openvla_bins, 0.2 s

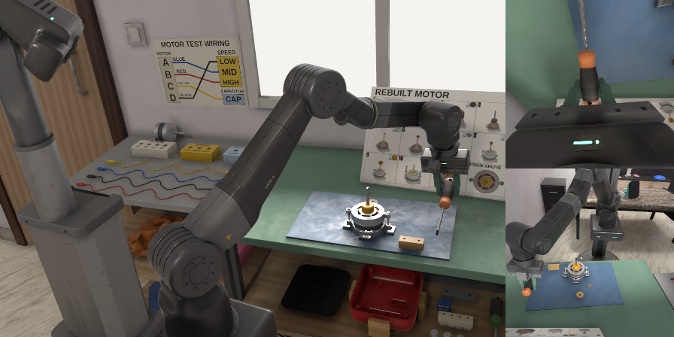R 515 59 1342, 27 81 53, -86 -4 51, 33. Base. Camera 813, -13 -88 -45

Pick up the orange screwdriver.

123 110 119 153 150 111 53 128 128 128
